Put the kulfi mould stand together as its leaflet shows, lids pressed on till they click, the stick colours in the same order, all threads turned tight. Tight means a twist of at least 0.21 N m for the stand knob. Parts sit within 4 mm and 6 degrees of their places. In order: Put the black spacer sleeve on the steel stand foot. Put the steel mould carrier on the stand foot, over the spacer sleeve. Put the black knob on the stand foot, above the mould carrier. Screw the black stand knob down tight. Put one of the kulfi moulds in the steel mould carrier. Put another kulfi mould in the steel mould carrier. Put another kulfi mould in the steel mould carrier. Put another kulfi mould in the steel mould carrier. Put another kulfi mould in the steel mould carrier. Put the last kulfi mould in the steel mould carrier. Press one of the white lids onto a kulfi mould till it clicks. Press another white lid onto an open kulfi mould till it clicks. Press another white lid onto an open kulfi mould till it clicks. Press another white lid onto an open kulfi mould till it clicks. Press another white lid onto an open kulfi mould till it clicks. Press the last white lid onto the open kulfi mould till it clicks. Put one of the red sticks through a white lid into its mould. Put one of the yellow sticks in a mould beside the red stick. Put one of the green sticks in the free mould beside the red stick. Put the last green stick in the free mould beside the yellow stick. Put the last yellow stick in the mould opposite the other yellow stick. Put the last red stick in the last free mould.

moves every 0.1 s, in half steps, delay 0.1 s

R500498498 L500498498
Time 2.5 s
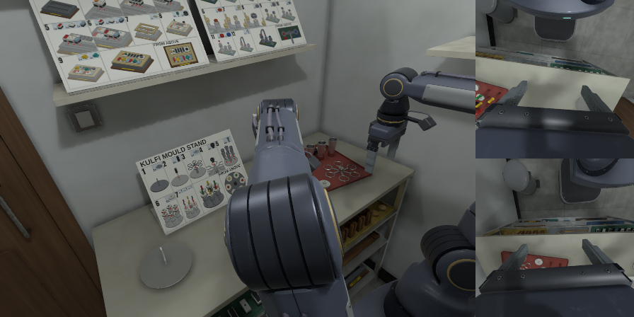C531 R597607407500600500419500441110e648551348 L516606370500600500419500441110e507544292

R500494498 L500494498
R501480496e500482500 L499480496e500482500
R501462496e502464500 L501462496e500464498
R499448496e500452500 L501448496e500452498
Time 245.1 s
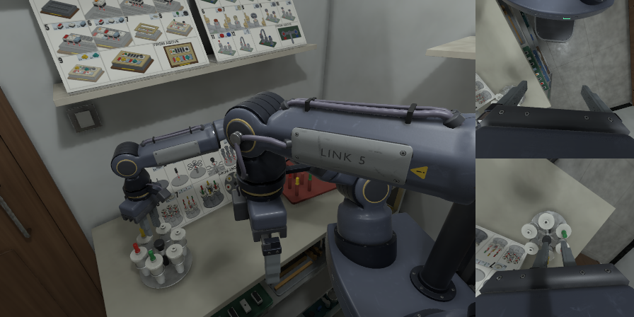C531 R431628380498600501461500408024e509561399 L504590324500600500510500401110e567528277

R590516610
R592518609
R593518605500500500500
R597520602
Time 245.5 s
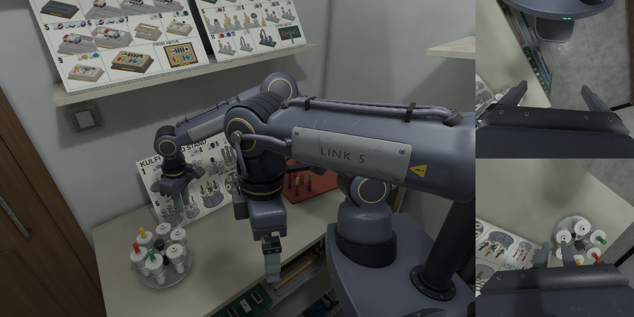C531 R449630403498600501461500408024e525548415 L504590325500600500510500401110e567528277

R600520597
R603518594502500501500
R606518590
R610518587
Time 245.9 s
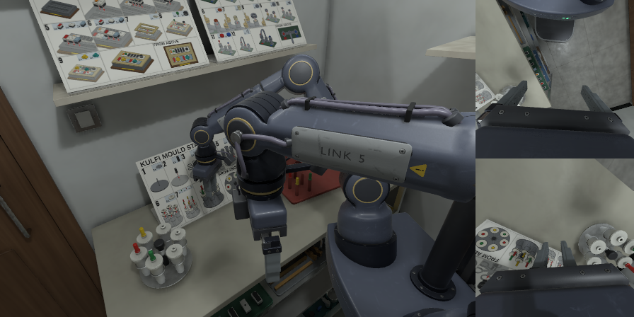C531 R469634424497600501461500408024e541540423 L504590325500600500510500401110e567528277

R617520583
R617520576
R623520573
R621518567
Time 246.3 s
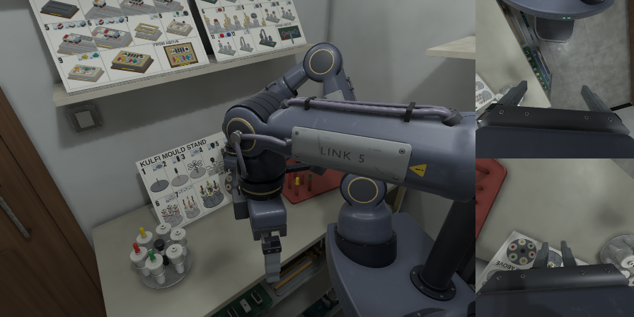C531 R492639441496600501461500408024e557535425 L504590325500600500510500401110e567528278

R627520564
R630520559500500502500
R628520551
R634520552
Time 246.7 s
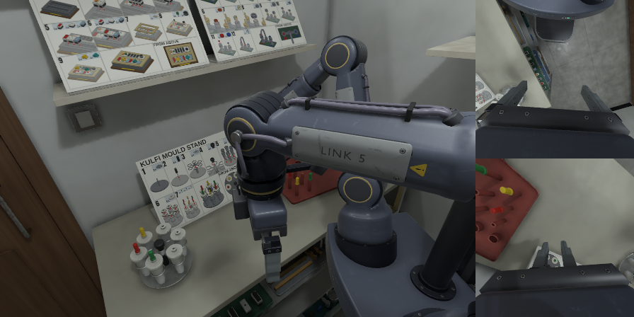C531 R517643455496600501461500408024e568532422 L504590325500600500510500401110e567528278

R631518546
R635518546502500500500
R629518541
R626518537
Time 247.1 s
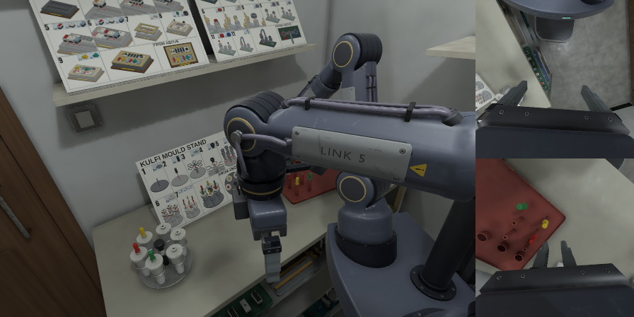C531 R544647465495600502461499408024e573530419 L504590325500600500510500401110e566528278

R595514528
R564508519
R531502507
hold
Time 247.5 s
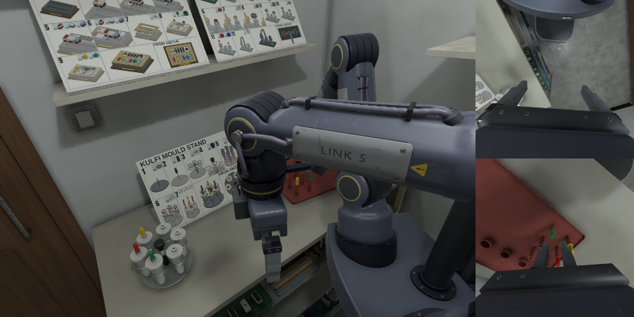C531 R564651471495600502461500408024e572531421 L504590325500600500510500401110e567528278

hold
hold
hold
hold
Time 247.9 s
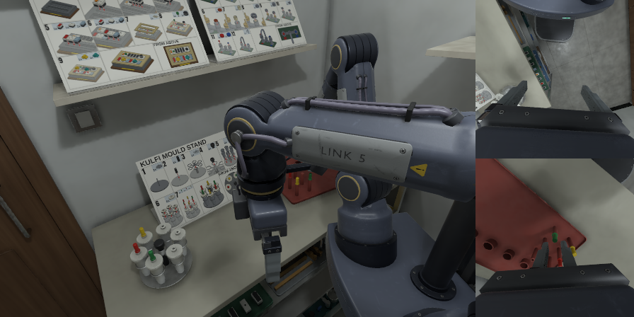C531 R565651472495600502461500408024e572531421 L504590325500600500510500401110e567528278

hold
R500500498
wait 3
R502510500
R502524500
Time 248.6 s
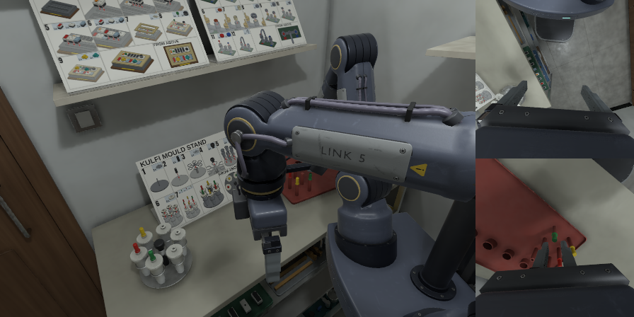C531 R565651472496600502461500408024e572531422 L504590325500600500510500401110e567528278

R502538500
R501540498
R503534497500498502500
R503524497500494502500
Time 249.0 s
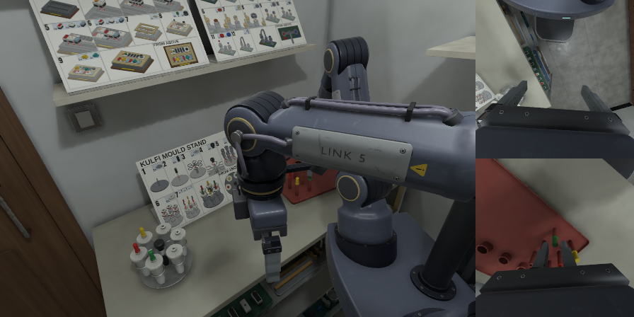C531 R565658472496600502461500408024e569534427 L504590325500600500510500401110e567528278

R502516500
R500508500502498500476
R500502498500504500500
R501498498500506500500
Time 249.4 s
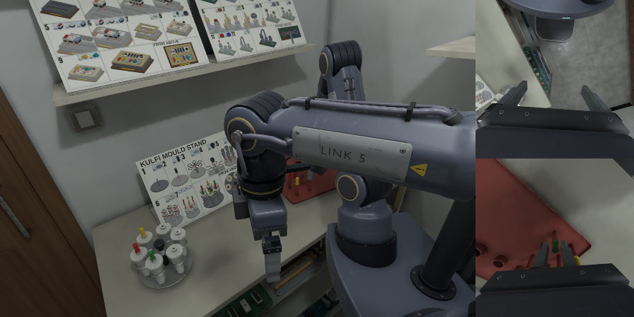C531 R565662472495600502463500407024e567536430 L504590325500600500510500401110e567528278

hold
hold
hold
R501496498
R501478498
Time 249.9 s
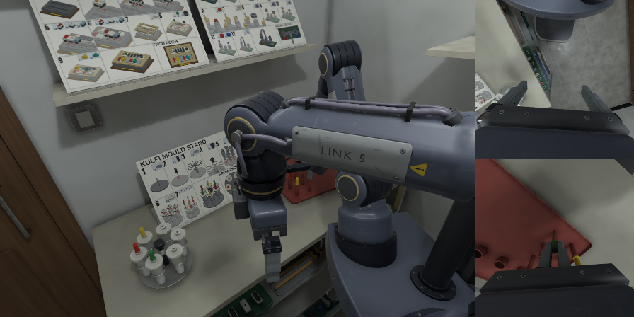C531 R565662472495600502461500408011e567536430 L504590325500600500510500401110e567528278

R501454498
R501416498
R495390497
R459390493
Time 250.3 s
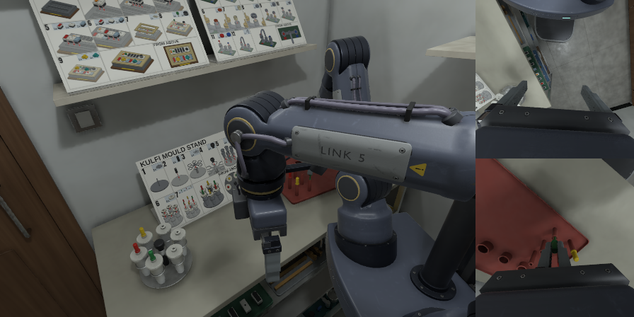C531 R565653472495600502461500408011e571532423 L504590325500600500510500401110e567528278

R417414489
R381446486
R368474483
R357488479
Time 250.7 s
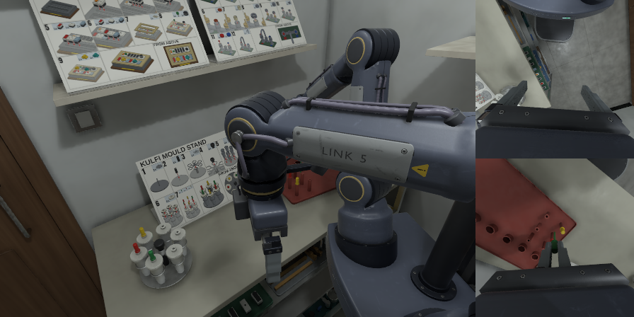C531 R550635470495600502461500408011e578528413 L504590325500600500510500401110e567528278

R359492477
R361494472
R360494466
R365494461e446524542
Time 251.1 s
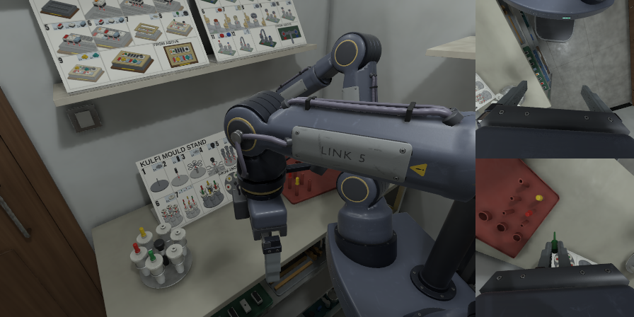C531 R521633466496600502461500408011e571531420 L504590325500600500510500401110e567528278

R364494455
R371494451
R371494443
R375494436
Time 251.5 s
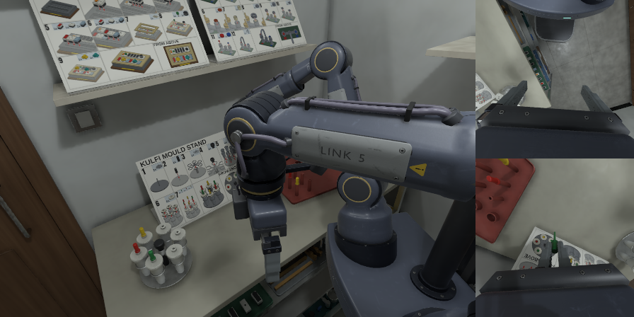C531 R493633457496600502461500408011e559536428 L504590325500600500510500401110e567528277

R378494429
R382492422
R385492417
R388494412
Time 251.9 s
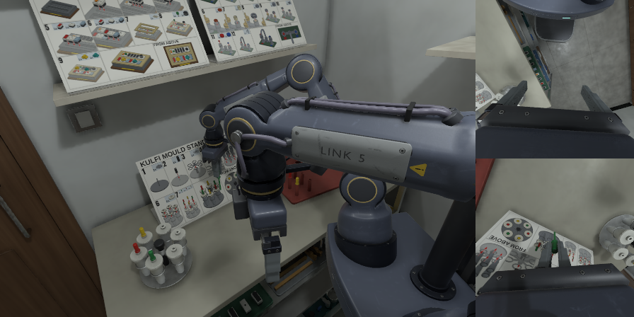C531 R468632443496600502461500408011e542543429 L504590325500600500510500401110e567528277

R391494409
R394494404
R399494405
R403494404
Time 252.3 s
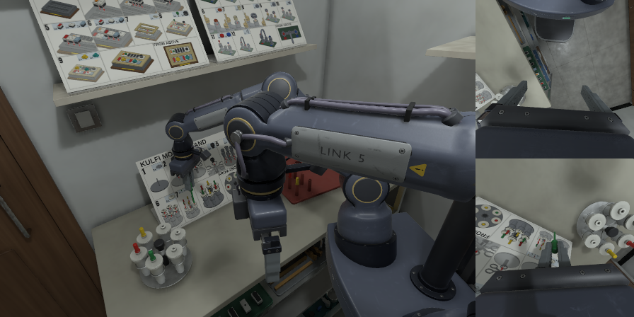C531 R445631425496600502461500408011e524552422 L504590325500600500510500401110e567528277

R409494407
R431496426
R458498453
R482496478
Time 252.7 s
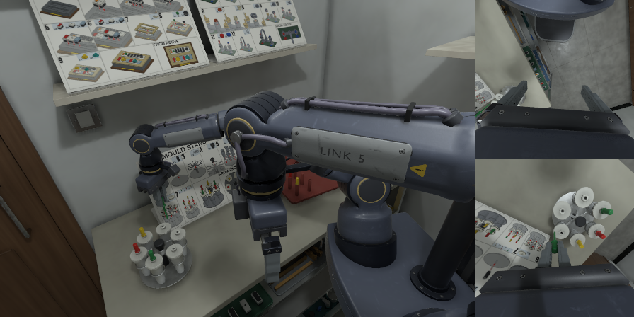C531 R426630407496600502461500408011e507565409 L504590325500600500510500401110e567528277

R496496493
hold
hold
R502510500501500504500
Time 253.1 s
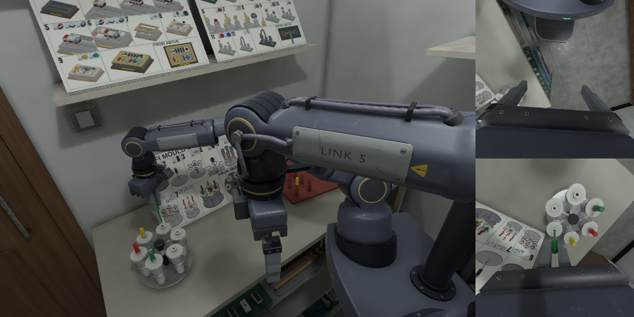C531 R424630404495600502461500408011e505568406 L504590325500600500510500401110e567528277

R502520500503500505500
R502522501
R502520500
R502532500
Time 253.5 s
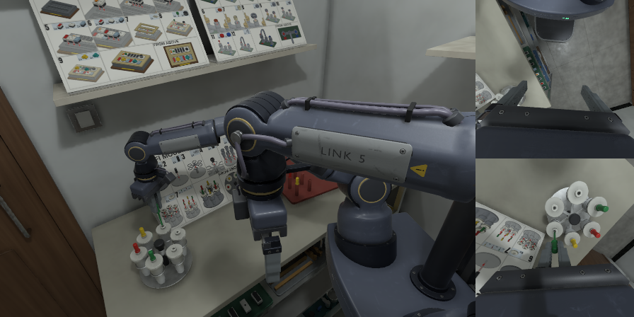C531 R424633404493600504461500408011e506567407 L504590325500600500510500401110e567528277

R504548499
R504556499e493520512
R502556500
R502542500
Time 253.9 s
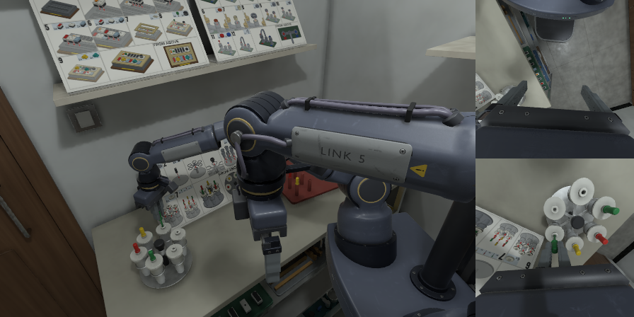C531 R424642404493600504461501408011e505569408 L504590325500600500510500401110e567528277

R502526500
hold
R502502500
hold
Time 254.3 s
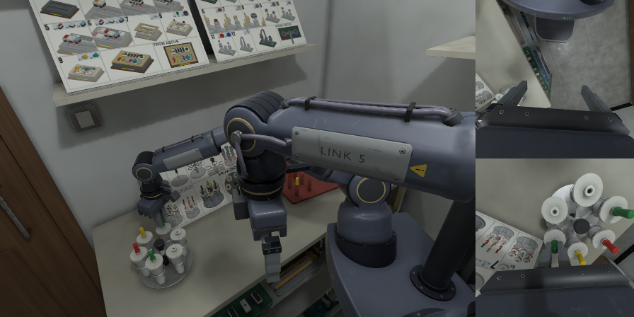C531 R424649404493600504461500408011e504572409 L504590325500600500510500401110e567528277

hold
R504496499500500500513
hold
hold
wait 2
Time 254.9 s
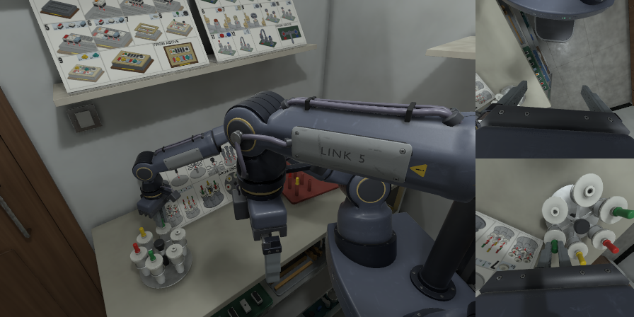C531 R424649404493600503461500408020e504572409 L504590325500600500510500401110e567528277

R502494500
R502480500
R501456498
R501420498
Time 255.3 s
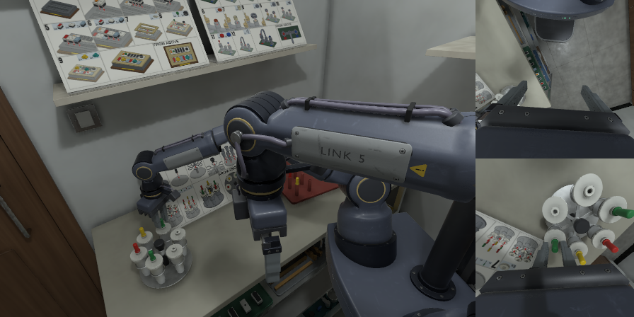C531 R424647404493600503461500408024e504571409 L504590325500600500510500401110e567528277

R509394502
R544404518
R581430538500500498500
R612472553
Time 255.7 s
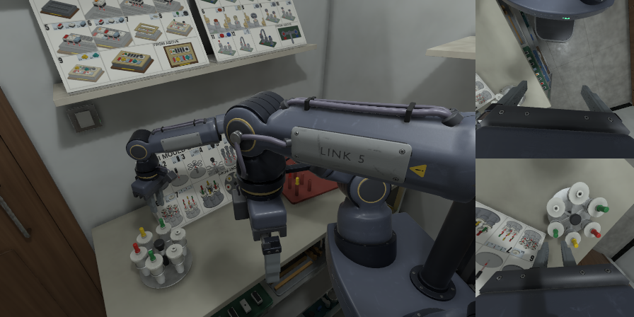C531 R426630405493600504461500408024e509563409 L504590325500600500510500401110e567528277

R623502557
R627522558499500496500
R625526558
R625526558
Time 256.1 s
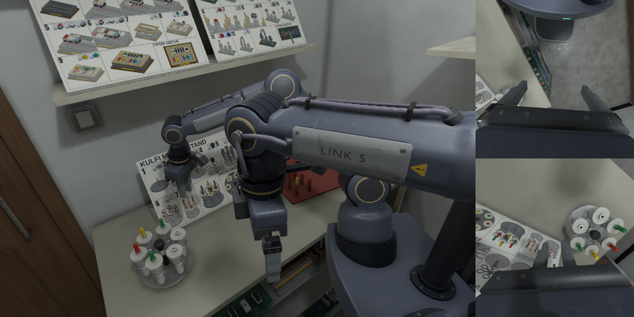C531 R450628417494600503461501408024e528547420 L504590325500600500510500401110e567528277

R625526558498500499500
R623526557497500497500
R623526557
R625526558499500496500
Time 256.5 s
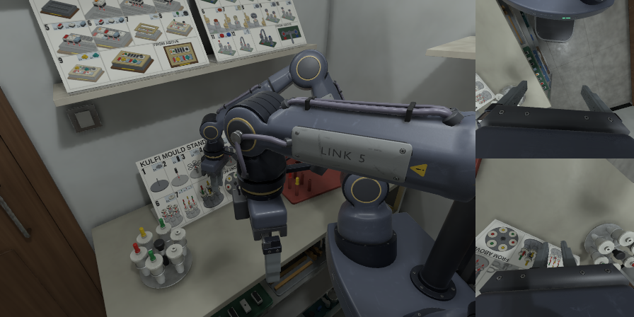C531 R474634429495600502461500408024e547538424 L504590325500600500510500401110e567528277

R627524558
R623524557
R623526557500500498500
R623526557499500496500
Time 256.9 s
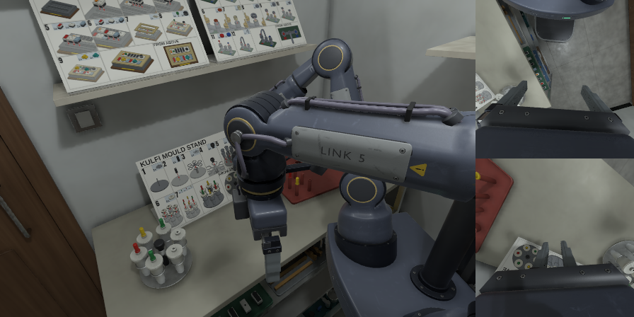C531 R500640441496600501461500408024e562533424 L504590325500600500510500401110e567528277

R627526558
R625526556499500496500
R621526557
R618524556
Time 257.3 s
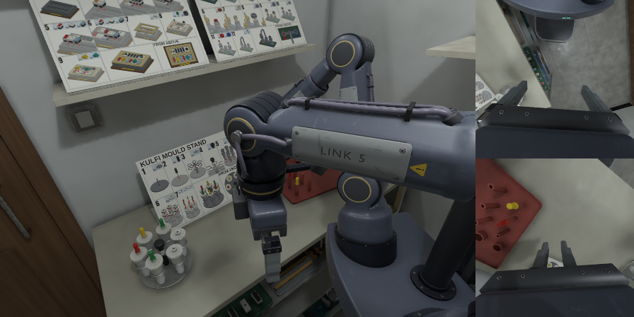C531 R525645453498600500461500408024e571531421 L504590325500600500510500401110e567528278

R614522553500500498500
R588516538
R558512525
R527504510501500498500
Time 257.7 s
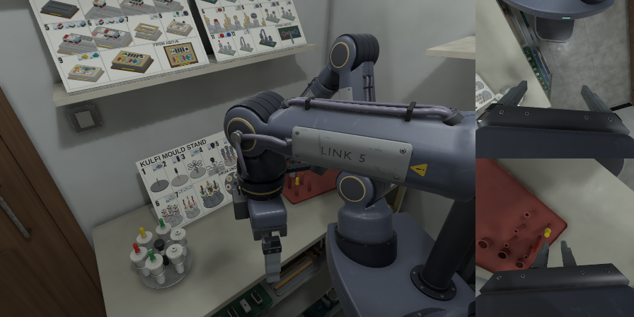C531 R547650464499600500461499408024e572531421 L504590325500600500510500401110e566528278

R511500503
R502498500
hold
R501500498
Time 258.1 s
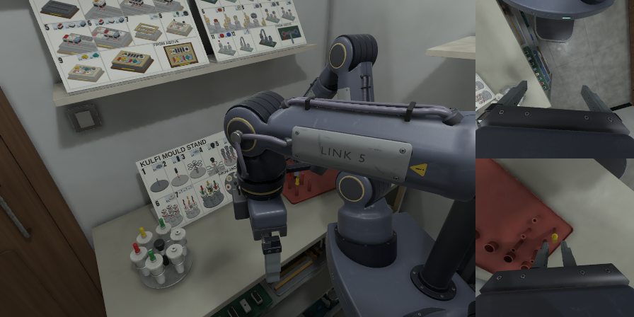C531 R550651465500600500461500408024e571531421 L504590325500600500510500401110e567528278

R502512500
R502524500
R502536500
R502538500
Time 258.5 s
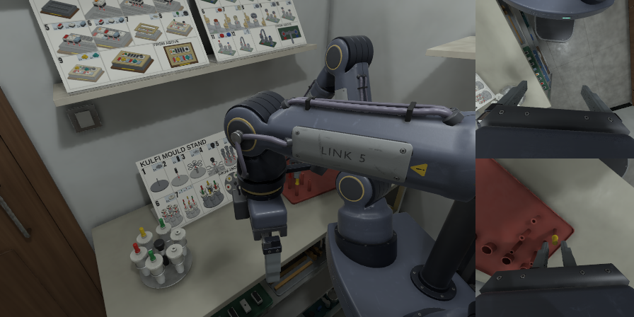C531 R550654466500600500461500408024e570532423 L504590325500600500510500401110e567528278

R501536498500498500500
R501526498500494502500
R501514498
R502506500500498500476
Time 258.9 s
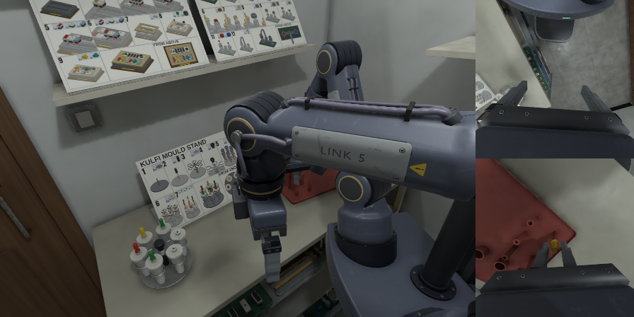C531 R550661466500600500463500407024e566535428 L504590325500600500510500401110e567528278

R502502500500502500500
R502500500500506500500
hold
hold
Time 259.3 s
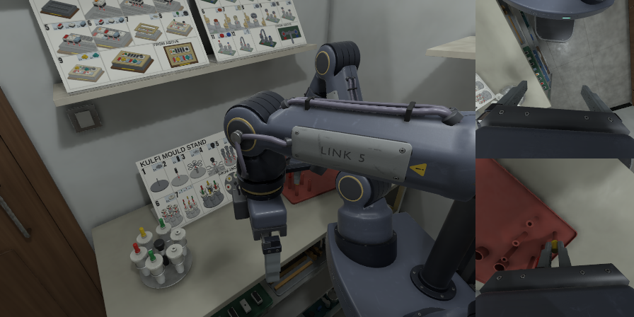C531 R550662466500600500461500408012e565536429 L504590325500600500510500401110e567528278

hold
R501494498
R501478498
R501454498
R502416500
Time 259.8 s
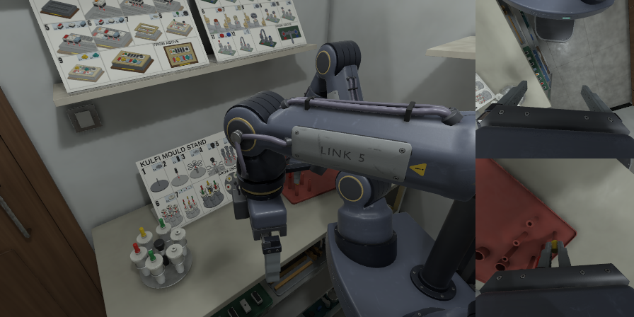C531 R550661466500600500461500408011e566535428 L504590325500600500510500401110e567528278

R495388497
R462388487
R422412474
R389448465
